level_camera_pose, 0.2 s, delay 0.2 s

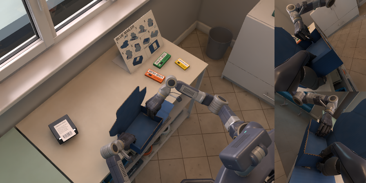R 99 1420 791, -10 97 -21, -76 -21 -61, 0, tips 16 45 123, 25 54 127, 5 44 122, -10 43 56, -22 42 51. L -30 1439 617, 8 99 12, -58 15 -80, 23, tips 15 -29 124, 21 -66 125, 4 -66 126, -12 -65 122, -28 -66 109. Base. Camera 1458, 0 83 56, 100 -1 0
R525855448490597479424479439000t500500500i500500500m500500500r500500500l500500500 L493860404508599512442515420023t500500500i500500500m500500500r500500500l500500500 B500500500

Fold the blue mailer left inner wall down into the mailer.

R525857448491597479424480439000t499510495i496485494m500498499 L493858404513597520446524420000t501483495i500508498m500504498r500505499l500504500
